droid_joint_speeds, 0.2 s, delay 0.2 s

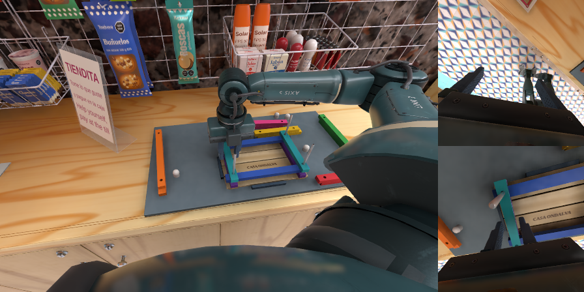R joints 76 66 -82 121 -98 89 79, 383 -270 73, 1 0 -100, -41 -91 0, 34. L joints -18 127 27 86 125 -96 13, 420 419 337, 0 0 -100, 0 -100 0, 110. Torso joints 399. Base. Head -34 46. Camera 97 -45 475, 58 -39 -71, -56 -83 0

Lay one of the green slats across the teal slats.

[0.19, 0.61, 0.26, -0.01, 0.36, 0.26, -0.60, 0.69, 0.00, 0.00, 0.00, 0.00, 0.00, 0.00, 0.00, 0.00, 0.000, 0.000, 0.000, 0.00, 0.00, 0.00]
